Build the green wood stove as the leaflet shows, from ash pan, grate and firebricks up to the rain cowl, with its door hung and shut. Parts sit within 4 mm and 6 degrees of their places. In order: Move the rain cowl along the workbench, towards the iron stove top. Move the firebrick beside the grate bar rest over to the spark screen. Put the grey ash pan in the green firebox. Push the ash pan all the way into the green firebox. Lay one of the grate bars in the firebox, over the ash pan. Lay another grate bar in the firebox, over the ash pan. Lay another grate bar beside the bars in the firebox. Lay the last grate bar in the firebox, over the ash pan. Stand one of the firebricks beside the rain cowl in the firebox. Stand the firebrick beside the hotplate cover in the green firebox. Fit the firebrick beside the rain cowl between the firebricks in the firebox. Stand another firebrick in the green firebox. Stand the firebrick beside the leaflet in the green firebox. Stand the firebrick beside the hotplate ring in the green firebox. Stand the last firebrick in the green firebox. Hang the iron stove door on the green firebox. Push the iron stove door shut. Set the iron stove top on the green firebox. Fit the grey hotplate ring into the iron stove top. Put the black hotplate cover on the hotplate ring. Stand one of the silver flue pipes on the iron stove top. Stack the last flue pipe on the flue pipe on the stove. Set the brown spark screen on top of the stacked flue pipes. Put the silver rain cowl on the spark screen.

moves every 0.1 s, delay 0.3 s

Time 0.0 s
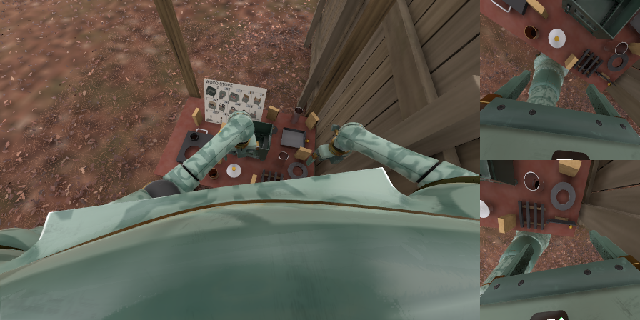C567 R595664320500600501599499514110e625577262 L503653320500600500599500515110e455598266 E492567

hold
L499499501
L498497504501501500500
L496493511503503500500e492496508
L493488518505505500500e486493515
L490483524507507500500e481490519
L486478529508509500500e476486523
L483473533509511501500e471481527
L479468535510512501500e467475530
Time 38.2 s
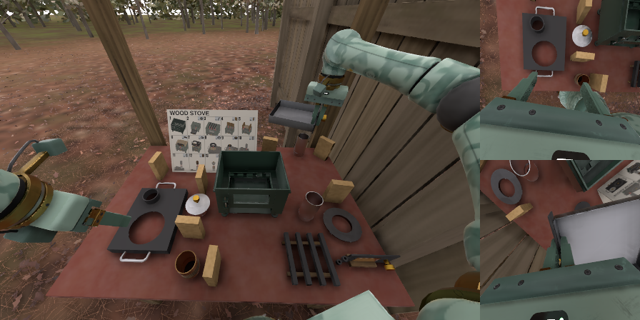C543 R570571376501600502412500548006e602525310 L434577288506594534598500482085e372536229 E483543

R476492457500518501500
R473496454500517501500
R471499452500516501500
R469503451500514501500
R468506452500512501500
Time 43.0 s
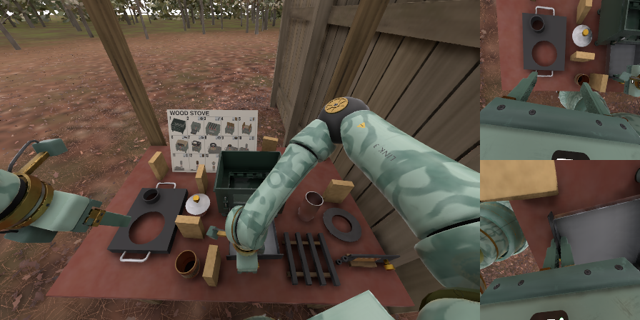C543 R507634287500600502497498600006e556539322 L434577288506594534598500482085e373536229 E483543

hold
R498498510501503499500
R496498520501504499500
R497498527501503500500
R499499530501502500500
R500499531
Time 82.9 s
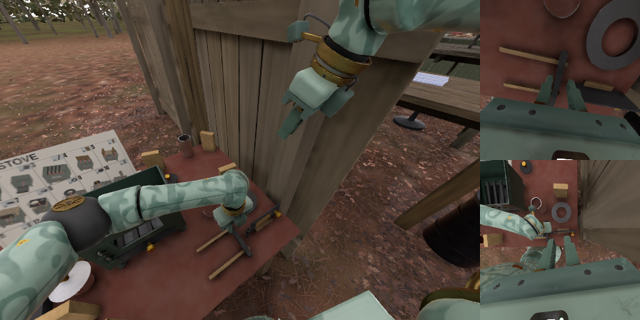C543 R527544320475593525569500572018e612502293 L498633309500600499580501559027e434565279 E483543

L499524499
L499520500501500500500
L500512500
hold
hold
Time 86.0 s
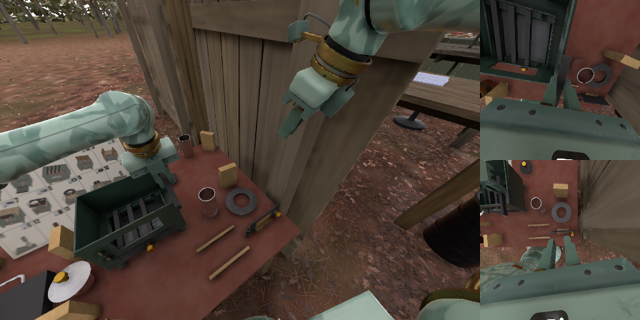C543 R527544320475593525569500572018e612502293 L448588321504600502581495559013e398540268 E483543

L473512506500500500500
L486524503
L495531501
L499532500
L500532499
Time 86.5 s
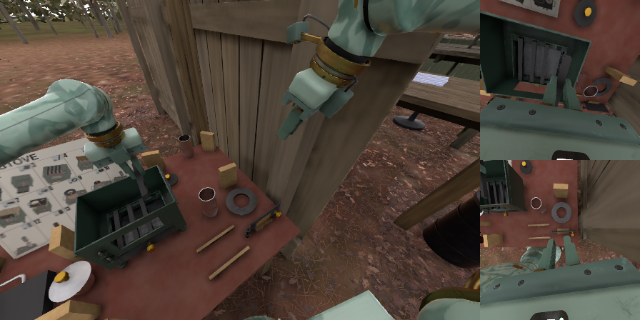C543 R527544320475594525569500572018e612502293 L428588326505600503580494560013e392541262 E483543

L500532499
L501532499
L501531499
L501527499
L500522499
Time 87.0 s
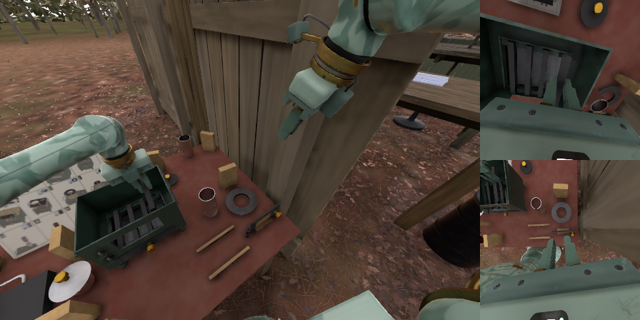C543 R527544320475594525569500572018e612502293 L427606326505600503580494560013e392551260 E483543

L500512499
hold
hold
hold
hold
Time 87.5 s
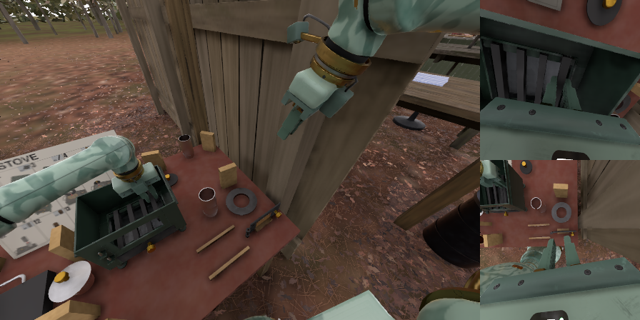C543 R527544320475594525569500572018e612502293 L427617326505600503580494560013e393559260 E483543

L500499500
L501501499
L503504497501500499500
L504505495
L504506495
L502506496
L501505498
L500505498
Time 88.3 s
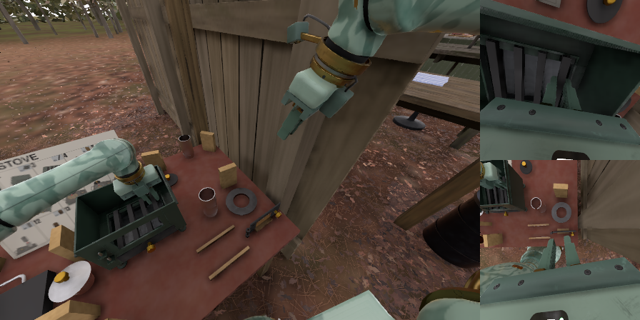C543 R527544320475594525569500572018e612502293 L428619325506600504580493559013e393560259 E483543

L499506498
L498505499
L499502499
L500501500500500500500
L502500501
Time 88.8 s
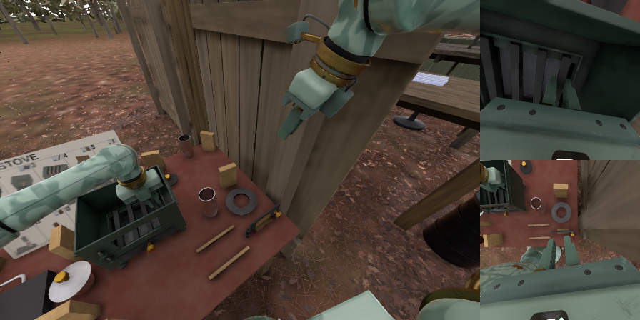C543 R527544320475594525569500572018e612502293 L429622324506600504580493560013e393562258 E483543

L503499501
hold
L501500500
L500502499
L500502499
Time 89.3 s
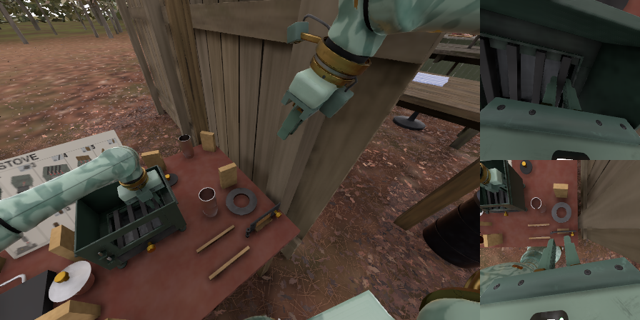C543 R527544320475594525569500572018e612502293 L429624324506600504580493559013e394562258 E483543

hold
hold
R493506506500505500503 L500501499500500500514
R486513514501510500507 L500498499501500500508
R479519520501515500500 L500488500
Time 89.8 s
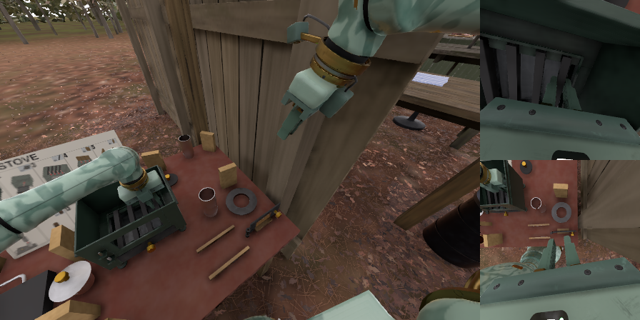C543 R527544320475593525569500572018e612502294 L429625324506600505580493559013e393563258 E483543

R477522523502517501511 L500474500
R476523524502518501500 L500460500
R475523524502519501514 L500451500
R474523525502519501500 L500446500
R475524525502518501504 L500448499
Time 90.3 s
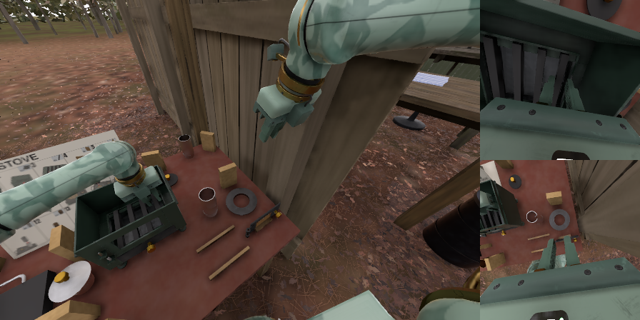C543 R519552328480593530582499557018e602499300 L429619324506600506580492559021e392560258 E483543

R475524524502518501500 L500457499
R475523524503519501504 L500469499
R475523525503519500500e453502510 L500483499
R474523525502518501504e454505508 L500494500
R474523524502518501500e454511508
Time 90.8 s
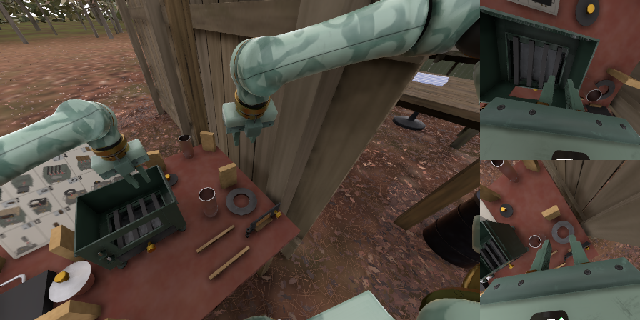C543 R504566342492592538597499524040e580497309 L429593324506600506580492559021e390546259 E483543

R475523524503518501504
R475523524503519501500
R476523523502518501500
R479519519502515501500e466525503
R484514514502511501500e476524504
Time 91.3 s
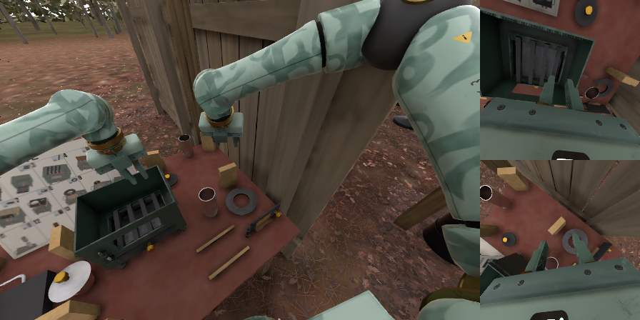C543 R491578355505591541599499490048e555502313 L429590324506600505580492559021e390543260 E483543

R491507508502506501500e487515502
R497501502501502500503e497505500
hold
hold
hold
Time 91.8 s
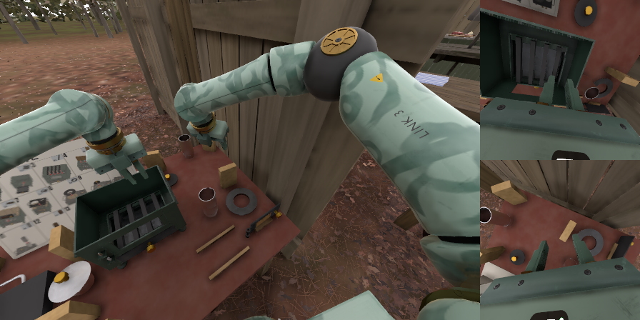C543 R483586363513590541595500469048e539513314 L429590324506600505580492559021e390543260 E483543

hold
L500499499
B501499505
B502498514
B503497524
B504497534
